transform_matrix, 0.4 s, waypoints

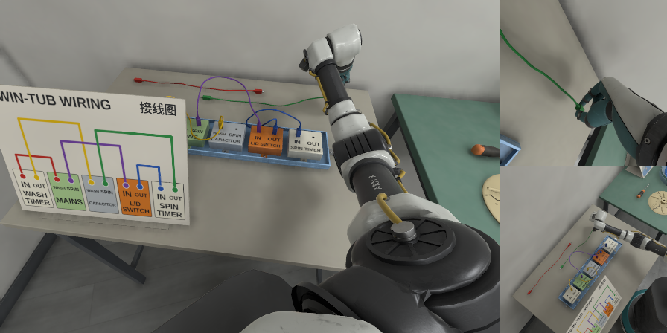R 460 -672 68, -39 -17 -91, 79 -57 -23, 2, tips 16 35 124, 16 58 126, 7 44 67, -10 41 59, -21 40 54. Base. Camera 83 -50 557, 48 -36 -80, -56 -83 3
matrix: 0.475 0.790 -0.387 0.460 0.807 -0.567 -0.168 -0.672 -0.352 -0.233 -0.907 0.068; gripper: 0.002; thumb: 0.016 0.035 0.124; index: 0.016 0.058 0.126; middle: 0.007 0.044 0.067; ring: -0.010 0.041 0.059; little: -0.021 0.040 0.054
base: 0.000 0.000 0.000

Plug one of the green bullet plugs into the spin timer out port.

matrix: 0.337 0.884 -0.324 0.439 0.939 -0.292 0.182 -0.631 0.066 -0.365 -0.929 0.103; gripper: 0.000; thumb: 0.017 0.047 0.120; index: 0.018 0.045 0.122; middle: 0.007 0.045 0.063; ring: -0.010 0.043 0.056; little: -0.021 0.041 0.052
